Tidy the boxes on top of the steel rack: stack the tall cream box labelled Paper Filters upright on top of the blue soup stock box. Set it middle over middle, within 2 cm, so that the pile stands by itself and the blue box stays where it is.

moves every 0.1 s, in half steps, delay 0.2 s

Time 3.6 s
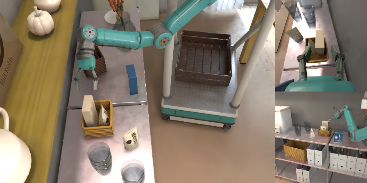C550 R436715433499559419400500501062

R505514478
R505526466500502502500
R504534456
R503536452
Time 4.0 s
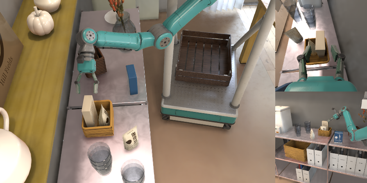C550 R437719428499559419400500501062

R501532459
R501526467
R503516477
R501508487
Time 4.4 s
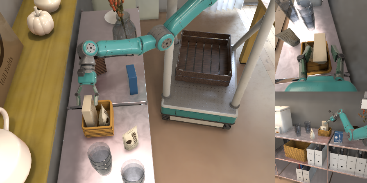C550 R437727419499559419400500501062

R501502494
R502498498
hold
R502496502500500500471
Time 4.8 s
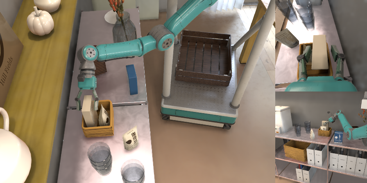C550 R437728416498559419400500502062

R502496502
hold
hold
hold
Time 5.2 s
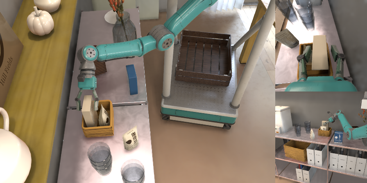C550 R437729416499559419400500502061

hold
hold
hold
hold
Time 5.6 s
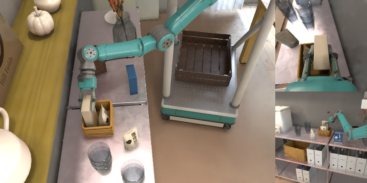C550 R437729416499559419400500502034

hold
hold
hold
R503494503
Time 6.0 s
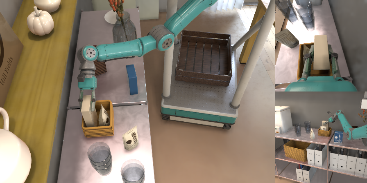C550 R437729416499559419400500502034

hold
R503494503
hold
hold
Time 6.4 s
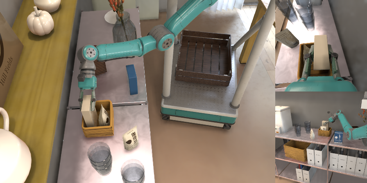C550 R437728417499559419400500502034

hold
R502486502
R502476502
R502460502
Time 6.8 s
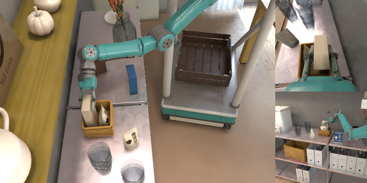C550 R437728417499559419400500502034

R502444502
R502424502
R502412502
R505408503
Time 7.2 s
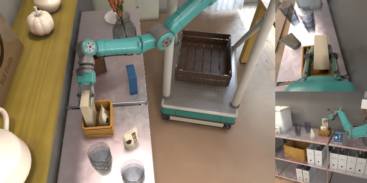C550 R437716417498559419400500502034

R509416504
R525424511500502500500
R544432521
R562442531498504500500
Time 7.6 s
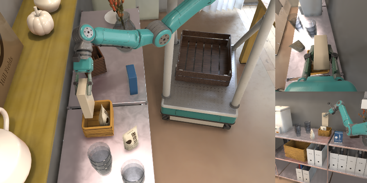C550 R439698418498559419400500502034

R577454542
R583464551500504500500
R581472558500506498500
R578480564500506498500
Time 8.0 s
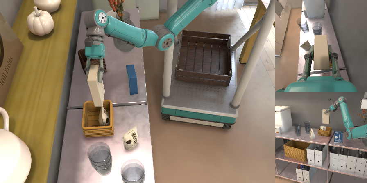C550 R454688427494559419400499506034

R574486572500504500500
R567492579500504500500
R558496585500506498500
R551502591500506498500
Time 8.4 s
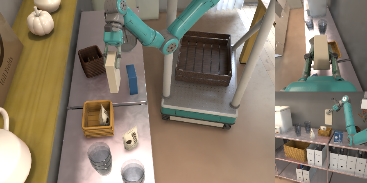C550 R470685442490559420401499511034

R543506591500504500500
R534512587502504500500
R526516578
R518520562500502498500
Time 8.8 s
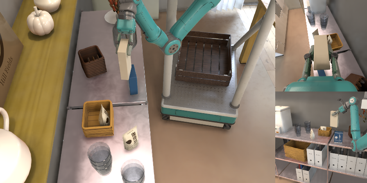C550 R479686461486559420401499516034

R510522545
R506520527
R505514513
R501506506
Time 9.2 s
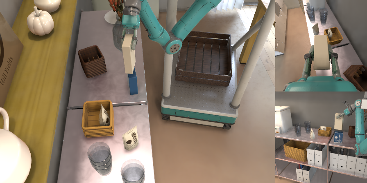C550 R482691471486558420402500517034

hold
hold
hold
R502500502
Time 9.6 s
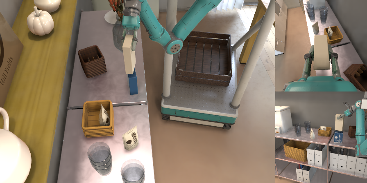C550 R482692472486559420401500517034

R502504502500502502500
R502508502
R505508503
R504506501
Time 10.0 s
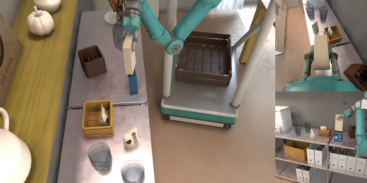C550 R482694472485559421402500518034

R502506502500502502500
R502508502
R502508502
R502508502
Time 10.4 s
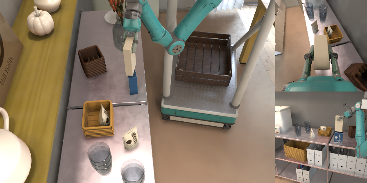C550 R482696472484559421402499519034

R502508502
R502504502
hold
hold
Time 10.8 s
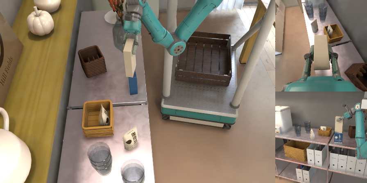C550 R482698471484559421402499519034

hold
R500498502500500500538
hold
hold
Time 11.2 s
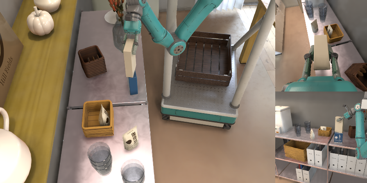C550 R482698471484559421402499519034

R502498502
hold
hold
R503494503498500500500
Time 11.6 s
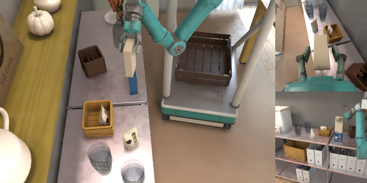C550 R482698471484559421402499519072

R504488507
R503476512496500501500
R504460518492500502500
R505446523490500502500
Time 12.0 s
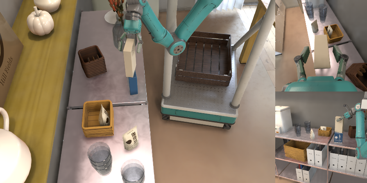C550 R483696473484558420402499519072

R506434527490500502500
R508434527488500503500
R507440523488500503500
R506456517492500502500
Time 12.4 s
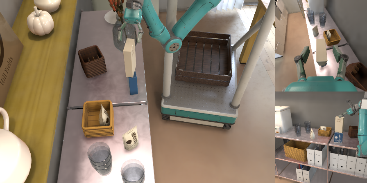C550 R484683478483551416402499519072

R503470514496500501500
R502484508
R503492503498500500500
hold
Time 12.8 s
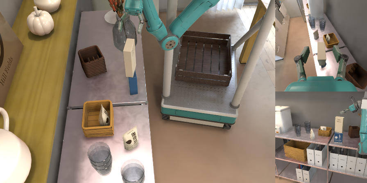C550 R484676480482548414402499520072

hold
hold
hold
hold
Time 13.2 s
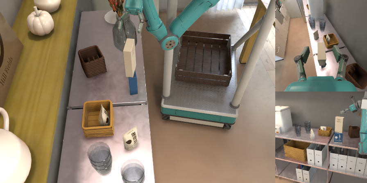C550 R484676480482547414402499520072

hold
hold
hold
hold
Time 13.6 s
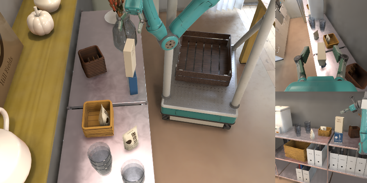C550 R484676480482547414402499520072

hold
hold
hold
hold
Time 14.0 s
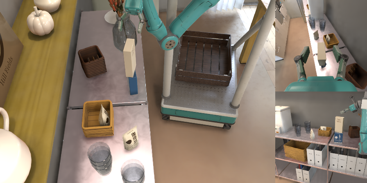C550 R484676480482547414402499520072

hold
hold
hold
hold
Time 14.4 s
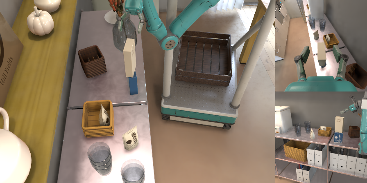C550 R484676480482547414402499520072

done
